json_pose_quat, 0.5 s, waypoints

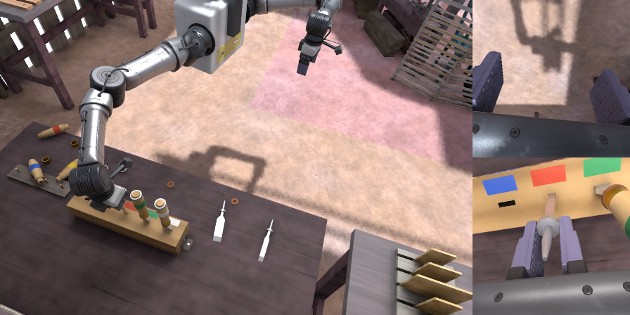R 190 -835 179, -4 20 -98, 98 18 0, 19. L 449 2 277, 0 0 -100, 0 -100 0, 94. Base. Camera 678 -1064 983, -26 56 -79, 87 49 6
{"right": {"position": [0.190, -0.835, 0.179], "rotation": [0.080, -0.637, -0.764, -0.065], "gripper": 0.019}, "left": {"position": [0.449, 0.002, 0.277], "rotation": [0.000, 1.000, 0.000, 0.000], "gripper": 0.094}, "base": [0.000, 0.000, 0.000]}

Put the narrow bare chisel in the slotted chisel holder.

{"right": {"position": [0.189, -0.834, 0.135], "gripper": 0.010}}
